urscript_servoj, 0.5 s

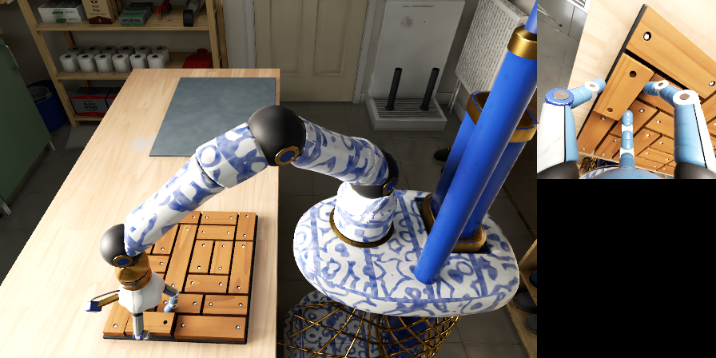R joints -37 45 -16 85 14 51 109, 545 237 38, 2 0 -100, -3 -100 0, 58, tips 0 -42 147, 29 19 146, -29 18 146. Torso joints 565. Base. Camera 273 640 822, 2 -73 -68, -100 -2 -1
servoj([-0.6402, 0.7851, -0.2755, 1.4754, 0.2365, 0.8977, 1.8943])
rq_move(151)
set_thumb([0.000, -0.042, 0.147])
set_index([0.029, 0.019, 0.146])
set_middle([-0.029, 0.018, 0.146])
set_torso([0.565])
set_base([0.000, 0.000, 0.0000])

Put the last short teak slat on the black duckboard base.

servoj([-0.6582, 0.6873, -0.2912, 1.5425, 0.2189, 0.9257, 1.8980])
rq_move(79)
set_thumb([0.000, -0.061, 0.146])
set_index([0.050, 0.029, 0.146])
set_middle([-0.051, 0.029, 0.146])
